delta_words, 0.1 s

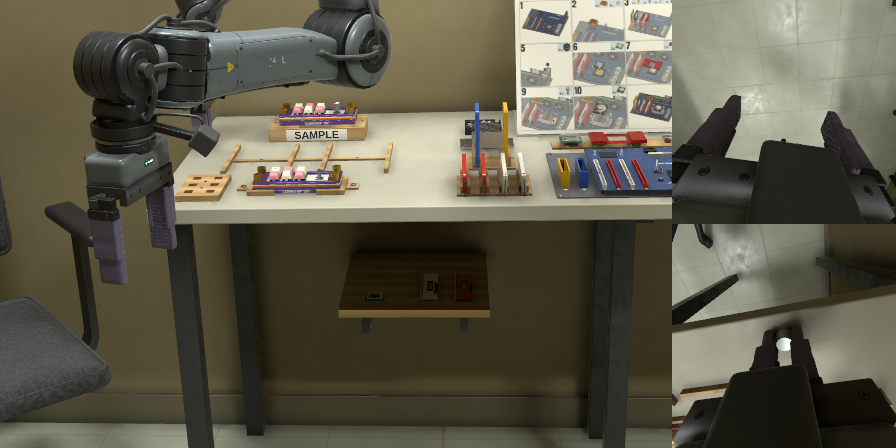R -287 599 2105, 0 100 0, 10 0 100, 18. L -236 447 1134, 0 100 0, 37 0 93, 94. Base. Camera 616, -2 35 94, 100 5 0

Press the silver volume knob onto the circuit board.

R up 7 tipaway 0 close 7 L right 0 B500500500
